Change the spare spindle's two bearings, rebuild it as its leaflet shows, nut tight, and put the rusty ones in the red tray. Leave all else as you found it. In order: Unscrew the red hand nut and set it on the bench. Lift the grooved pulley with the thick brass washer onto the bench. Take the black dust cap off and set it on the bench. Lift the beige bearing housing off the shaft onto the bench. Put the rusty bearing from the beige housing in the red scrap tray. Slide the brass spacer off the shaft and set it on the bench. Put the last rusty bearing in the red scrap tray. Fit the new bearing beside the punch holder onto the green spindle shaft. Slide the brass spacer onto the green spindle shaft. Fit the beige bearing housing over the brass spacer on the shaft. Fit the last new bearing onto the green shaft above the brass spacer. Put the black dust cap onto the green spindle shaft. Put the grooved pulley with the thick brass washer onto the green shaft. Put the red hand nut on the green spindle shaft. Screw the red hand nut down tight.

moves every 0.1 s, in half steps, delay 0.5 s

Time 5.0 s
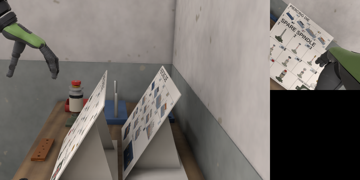C516 R431562492500600500599500512096t515488623i521606624m504606625r487607622e379450466

hold
Rm500498500
Ri498500500m500481499r500489501
Ri496500500m500456485r500458494
Ri495500500m502446462r502437467
Rm502461457r503452448
Ri498500500m502485471r502481459
Rm501496488r501497481
Rm500499494r500499493
Rm500500496r500500495
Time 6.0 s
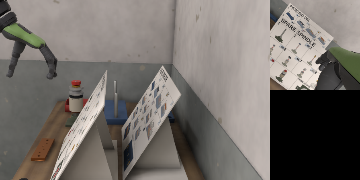C516 R431562492500600500599500512090t515488623i519605624m504582622r487588622e379450466

B500500503
B500500511
B500500523
R502500502 B500500535
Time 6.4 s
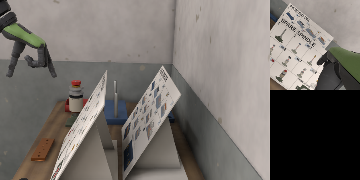C516 R431562492500600500599500512072t515488623i515605624m506544579r490540571e379450466

R502500504 B500500546
B500500555
R501500504 B500500564
B500500571
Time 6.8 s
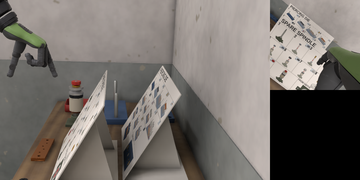C516 R432562493500600500599500513072t515488623i515606624m506544575r490540566e380450467

B500500577
B500500580
R499498504 B500500583
B500500584
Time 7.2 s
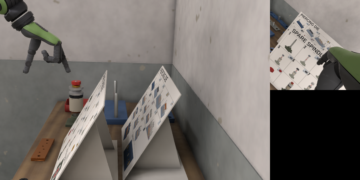C516 R439562510500600500597500525072t515488623i515606624m506544575r490540566e391450478

B500500583
B500500580
B500500576
B500500570
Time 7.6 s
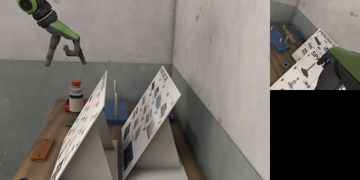C516 R447562541500600500589500545072t515488623i515606624m506544575r490540566e407450500

R500500497 B500500562
B500500553
B500500544
B500500533
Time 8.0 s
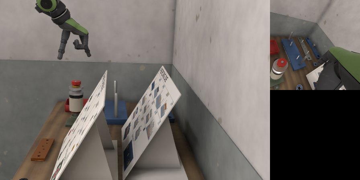C516 R448562577500600500576500565072t515488623i515606624m506544575r490540566e418450527

R500500497 B500500521
B500500509
R502500496
hold
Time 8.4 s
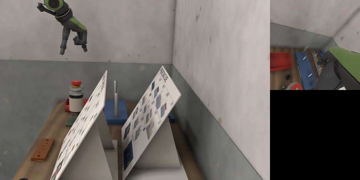C516 R442562604500600500563500577072t515488623i515606624m506544575r490540566e422450549

hold
hold
hold
E493500
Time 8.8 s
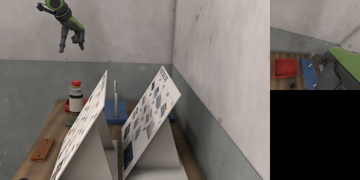C516 R439562614500600500558500582072t515488623i515606624m506544575r490540566e423450558

E470500
E439500
E411500
E402500
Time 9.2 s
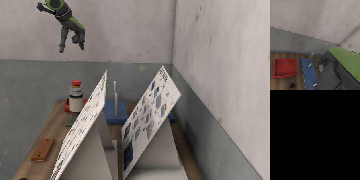C516 R439562613500600500558500582072t515488623i515606624m506544575r490540566e423450557

E416500
E446500
hold
hold
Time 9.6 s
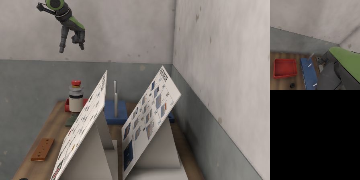C516 R439562613500600500558500582072t515488623i515606624m506544575r490540566e423450557

hold
hold
hold
hold
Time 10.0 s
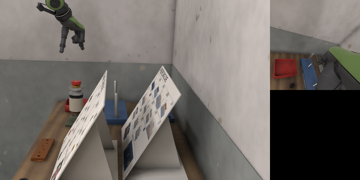C516 R439562613500600500558500582072t515488623i515606624m506544575r490540566e423450557

hold
R503498499
R505496498502500496500
R512490497502500495500
R518486495506502492500
R524482491507502490500
R527478488508502488500
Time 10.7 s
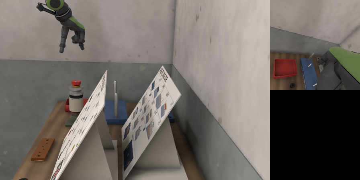C516 R439562613500600500558500582072t515488623i515606624m506544575r490540566e423450557

R532474486509502484500
R536474483510504483500
R538472479511506481500
R539470476509506480500
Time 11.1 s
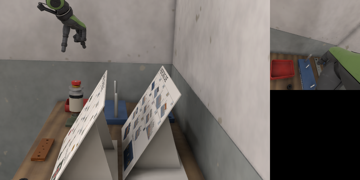C516 R442560613504600502558496581072t515488623i515606624m506544575r490540566e423450553

R538472473510508478500
R537472471508508477500
R535474470508510477500
R531478470507512479500
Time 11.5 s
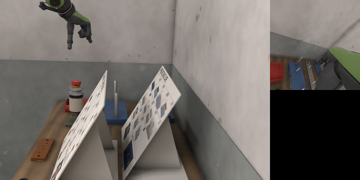C516 R449555610514599508559486580072t515488623i515606624m506544575r490540566e424453542

R526482470505514478500
R524486471504514480500
R518492475504514482500
R512496479502514486500
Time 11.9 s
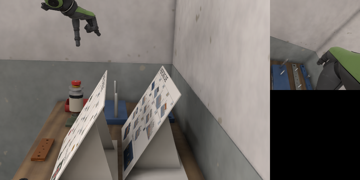C516 R457549605529595513559471575072t515488623i515606624m506544575r490540566e422460526

R505500483499514487500
R504504486498516490500
R504508491501520494500
R507508490501524498500
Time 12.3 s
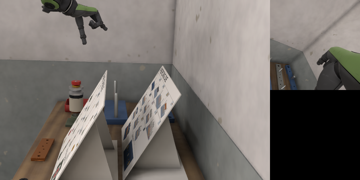C516 R464545599544589513561460568072t515488623i515606624m506544575r490540566e418475511

R509512489499530502500
R509516489499534508500
R502522495499534513500
R494524504499530517500
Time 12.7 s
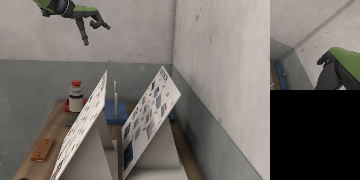C516 R466545594553585509564454562072t515488623i515606624m506544575r490540566e412496504

R484526512497524521500
R474526519497520523500
R467522525497514523500
R464520532498512523500
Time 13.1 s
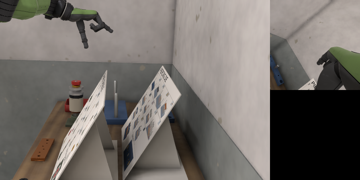C516 R467548591552585498576455548072t515488623i515606624m506544575r490540566e405519508

R465518535499510526500
R465514535500510524500
R468512534500510524500
R472510529501510522500
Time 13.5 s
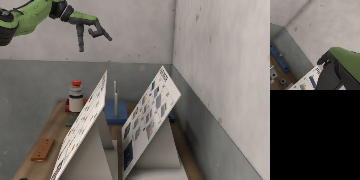C516 R464554593538592488589468533072t515488623i515606624m506544575r490540566e400536522

R476506524500508520500
R480504520500508515500
R485502513501506512500
R492500508
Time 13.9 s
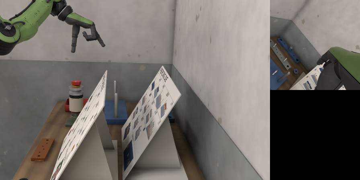C516 R456558600520597486595484526072t515488623i515606624m506544575r490540566e397544537

R497500503
hold
hold
R500504500
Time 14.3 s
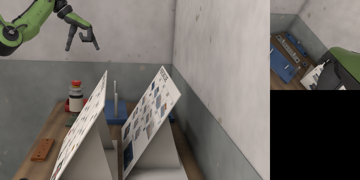C516 R450560605506599485598497520072t515488623i515606624m506544575r490540566e395547548

R499518502e501518503
R500536500e501536503
R500548500e499548502
R500552500e498546499
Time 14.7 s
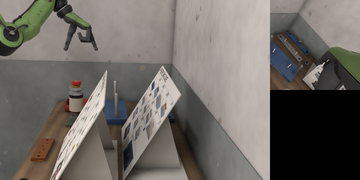C516 R449560606503599485598500519072t515488623i515606624m506544575r490540566e395547550

R500550500e498546499
R498538499e503542503
R500520500e504528506
R499506502
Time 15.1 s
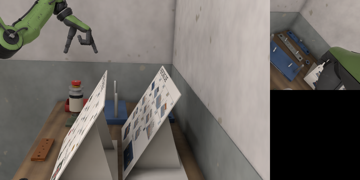C516 R449564606503599486598500519072t515488623i515606624m506544575r490540566e395550549

hold
hold
hold
R493508497496494500500t500502500i500499500
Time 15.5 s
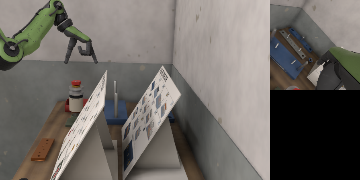C516 R449573606503599485598500519072t515488623i515606624m506544575r490540566e395560549

R485518494491484500500t500510502i500491502
R480534491487476499500t500513501i500488501
R477546492488470497500t500514501i500485501
R481562494493472497500t500511500i500488500
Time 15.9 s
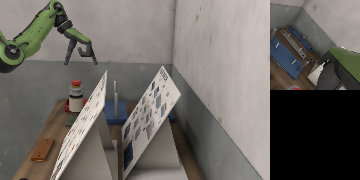C516 R449574606503599486598500519072t515488623i515606624m506544575r490540566e395561550

R489570495496478498500t500511500i500488500
R496562498498486499500t500503500i500499500
R499542502500492500500t500513499i500488499m500500498r500500499
R499520502t500502500i500496500m500500499r500501500
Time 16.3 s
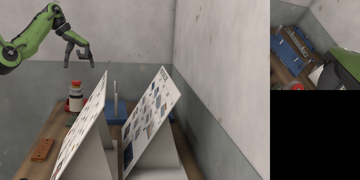C516 R447578605505598481596501528058t515497625i515597625m506544575r490540566e393563547

R499506502t500503500i500496500r500500501
Rt501510499i501489499r500500499
Rt502526495i503474494m500500497r500500497
Rt500499500i500503500m500500501r500499500
